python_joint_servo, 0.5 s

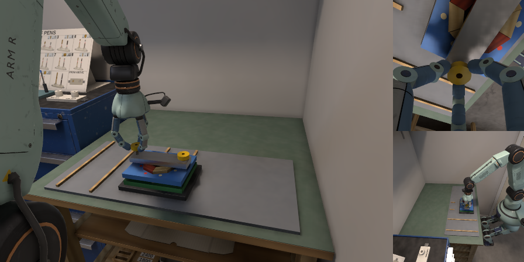R joints -11 8 112 -2 49 -165, 399 83 114, 1 1 -100, -100 5 -1, 26, tips 0 -20 146, 19 11 146, -19 11 146. Torso joints 190. Base. Camera -138 -256 417, 87 27 -41, 28 -96 -4
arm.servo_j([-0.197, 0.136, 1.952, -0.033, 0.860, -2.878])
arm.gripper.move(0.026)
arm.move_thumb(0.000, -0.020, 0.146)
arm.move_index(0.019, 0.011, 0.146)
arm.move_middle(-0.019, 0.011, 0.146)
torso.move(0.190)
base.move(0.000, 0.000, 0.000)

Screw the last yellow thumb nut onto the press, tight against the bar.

arm.servo_j([-0.197, 0.147, 1.962, -0.037, 0.837, -2.656])
arm.gripper.move(0.011)
arm.move_thumb(0.000, -0.013, 0.143)
arm.move_index(0.010, 0.006, 0.142)
arm.move_middle(-0.010, 0.006, 0.143)
